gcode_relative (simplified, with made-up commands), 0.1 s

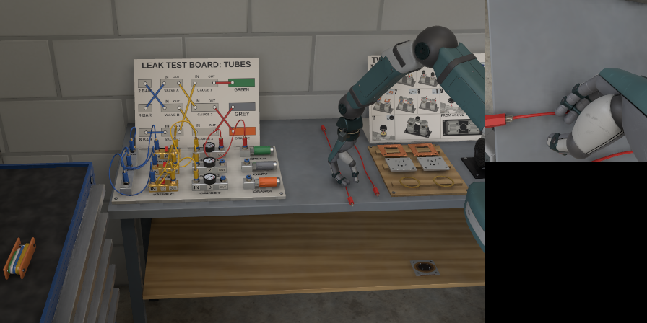R 320 -441 826, -41 43 -80, 56 -58 -59, 24, tips 15 27 124, 23 66 125, 6 66 125. Base. Camera 749 1034 1797, -6 -85 -52, -100 7 0

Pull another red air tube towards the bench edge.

G91 G1 X0.2 Y13.5 Z-0.1 A0.0 B0.0 C0.0 S26.8
M100 (index) 0.6 1.7 0.5
